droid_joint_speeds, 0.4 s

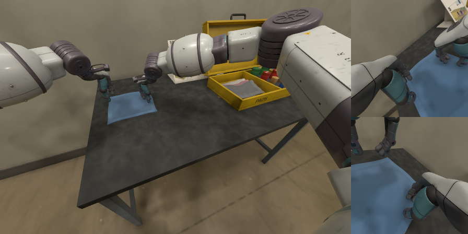R joints -40 146 64 89 71 -45 54, 909 -100 23, 1 0 -100, 97 24 1, 29, tips 21 30 153, 30 79 156, 6 81 155. L joints 130 37 -92 91 64 -63 51, 904 90 88, 2 0 -100, -98 18 -2, 39, tips 21 -28 153, 30 -88 155, 6 -88 155. Torso joints 277. Base. Head -22 42. Camera 256 -31 432, 69 -28 -67, -37 -93 0

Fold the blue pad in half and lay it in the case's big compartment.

[0.00, 0.00, 0.00, 0.00, 0.00, 0.00, 0.00, 1.00, 0.008, 0.090, -0.031, -0.002, -0.047, -0.023, 0.002, -0.035, -0.013, 0.00, 0.00, 0.00, 0.00, 0.00, 0.00, 0.00, 0.67, 0.000, 0.000, 0.000, 0.000, 0.000, 0.000, 0.000, 0.000, 0.000, 0.000, 0.000, 0.000, 0.000, 0.00, 0.00]
